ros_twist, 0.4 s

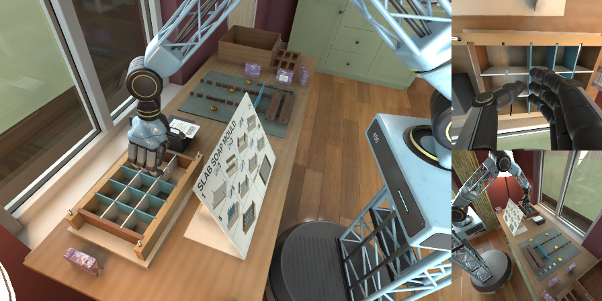R 793 20 132, 4 11 -99, 29 95 11, 7, tips 0 -17 175, 30 14 178, 0 14 178, -30 14 178. Base. Camera 549 500 726, 4 -70 -72, -99 -12 6

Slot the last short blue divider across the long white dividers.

twist: {linear: {x: -0.111, y: -0.190, z: 0.037}, angular: {x: 0.00, y: 0.00, z: -0.45}}
gripper: {position: 0.010}
thumb: {thumb_x: 0.000, thumb_y: 0.000, thumb_z: 0.000}
index: {index_x: 0.000, index_y: 0.000, index_z: 0.000}
middle: {middle_x: 0.000, middle_y: 0.003, middle_z: 0.000}
ring: {ring_x: 0.000, ring_y: 0.000, ring_z: 0.000}
cmd_vel: {linear: {x: 0.000, y: 0.000}, angular: {z: 0.000}}
